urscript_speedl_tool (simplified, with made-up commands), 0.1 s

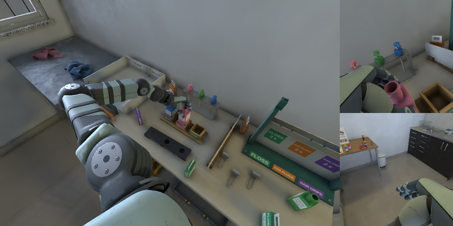R 550 191 -175, 68 73 12, -6 21 -97, 81, tips 13 -10 103, 18 89 104, 3 90 105, -11 90 102. L 82 576 484, 42 85 -32, -64 3 -77, 39, tips 13 -10 104, 17 -62 105, 3 -62 105, -11 -62 102. Base. Head 58 50. Camera 1516, 0 77 64, 100 0 0

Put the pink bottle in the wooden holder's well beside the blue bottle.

right: speedl(in_tool([0.000, 0.000, 0.000, 0.00, 0.00, 0.00]), a=5)
right: rq_move(0)
right: set_thumb([0.000, 0.000, 0.000])
right: set_index([0.000, 0.000, 0.000])
right: set_middle([0.000, 0.000, 0.000])
right: set_ring([0.000, 0.000, 0.000])
left: speedl(in_tool([-0.027, 0.002, 0.050, 0.00, 0.00, 0.00]), a=5)
left: rq_move(179)
left: set_thumb([0.000, 0.000, 0.000])
left: set_index([0.000, 0.000, 0.000])
left: set_middle([0.000, 0.000, 0.000])
left: set_ring([0.000, 0.000, 0.000])
set_base([0.000, 0.000, 0.00])
set_head([0.00, 0.00])
